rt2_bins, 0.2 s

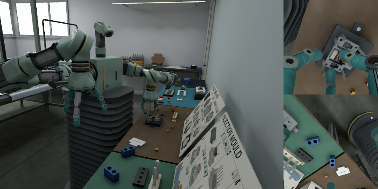R 314 -477 241, 0 0 -100, -49 87 0, 142, tips 0 -82 147, 71 41 147, -71 41 147. L 341 77 64, 0 0 -100, 38 92 0, 33, tips 0 24 147, 21 -13 147, -22 -12 146. Base. Camera 763 -942 485, -41 87 -26, 90 44 4

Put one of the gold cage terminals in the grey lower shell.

0 128 128 128 128 128 128 0 128 128 128 128 128 128 128 128 128 154 114 134 128 128 92 196 128 128 128 128 128 128 128 128 128 128 128 128
